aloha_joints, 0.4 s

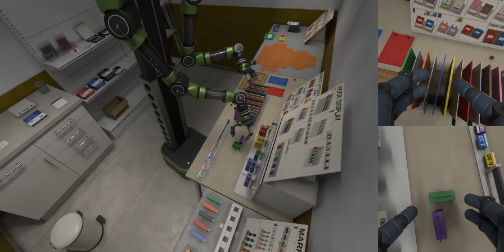R joints -35 23 55 -45 -56 -142, 577 -11 116, 6 -41 -91, -99 -13 -1, 63, tips 0 -41 146, 12 40 146, -12 40 147. L joints 46 -17 112 53 -84 48, 430 400 215, 60 22 -77, 34 -94 0, 36, tips 0 27 145, 12 -26 147, -12 -26 147. Torso joints 839. Base. Camera 825 -608 996, -49 41 -77, 74 66 -12
[0.803, -0.294, 1.960, 0.924, -1.469, 0.845, 0.28, 0.000, 0.027, 0.145, 0.012, -0.026, 0.147, -0.012, -0.026, 0.147, -0.617, 0.395, 0.959, -0.788, -0.976, -2.476, 0.50, 0.000, -0.041, 0.146, 0.012, 0.040, 0.146, -0.012, 0.040, 0.147, 0.839, 0.000, 0.000, 0.000]

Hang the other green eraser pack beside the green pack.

[0.803, -0.293, 1.960, 0.924, -1.470, 0.845, 0.29, 0.000, 0.027, 0.145, 0.012, -0.026, 0.147, -0.012, -0.026, 0.147, -0.626, 0.399, 0.946, -0.797, -0.970, -2.499, 0.50, 0.000, -0.041, 0.146, 0.012, 0.039, 0.146, -0.012, 0.040, 0.147, 0.839, 0.000, 0.000, 0.000]
